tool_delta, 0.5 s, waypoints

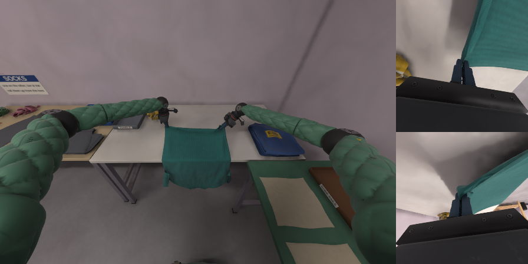R 179 636 786, -56 82 7, -2 7 -100, 3. L -241 634 807, 0 99 12, 0 12 -99, 4. Base. Head 0 40. Camera 736, 0 65 76, 100 0 0

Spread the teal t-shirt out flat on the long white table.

R500499500500501500498 L500499501500500500496 B539501500 E500499
